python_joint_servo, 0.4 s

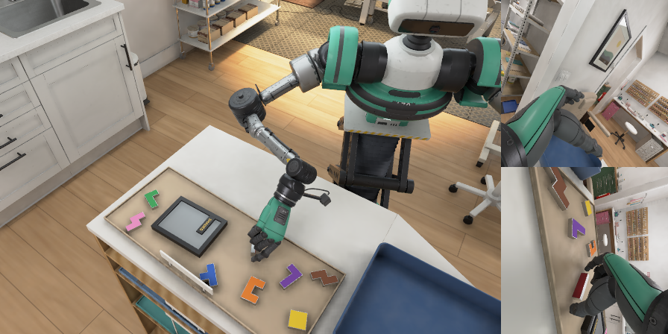R joints 50 58 -46 108 22 -81 22, 564 -365 22, 5 -57 -82, 100 8 0, 50, tips 15 2 125, 15 91 125, 6 44 74, -10 40 66, -21 39 59. L joints 74 41 -25 130 32 -89 115, 517 129 429, 69 -67 -27, -72 -68 -14, 96, tips 15 12 123, 21 -106 124, 4 -106 125, -13 -107 122, -28 -104 102. Torso joints 235. Base. Camera 1082 -292 836, -69 -12 -71, -17 99 0
right.servo_j([0.869, 1.014, -0.800, 1.881, 0.381, -1.416, 0.392])
right.gripper.move(0.050)
right.move_thumb(0.015, 0.002, 0.125)
right.move_index(0.015, 0.091, 0.125)
right.move_middle(0.006, 0.044, 0.074)
right.move_ring(-0.010, 0.040, 0.066)
right.move_little(-0.021, 0.039, 0.059)
left.servo_j([1.288, 0.722, -0.445, 2.275, 0.560, -1.552, 2.014])
left.gripper.move(0.096)
left.move_thumb(0.015, 0.012, 0.123)
left.move_index(0.021, -0.106, 0.124)
left.move_middle(0.004, -0.106, 0.125)
left.move_ring(-0.013, -0.107, 0.122)
left.move_little(-0.028, -0.104, 0.102)
torso.move(0.235)
base.move(0.000, 0.000, 0.000)

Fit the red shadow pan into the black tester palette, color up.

right.servo_j([0.890, 0.958, -0.888, 1.882, 0.194, -1.502, 0.371])
right.move_thumb(0.015, 0.003, 0.125)
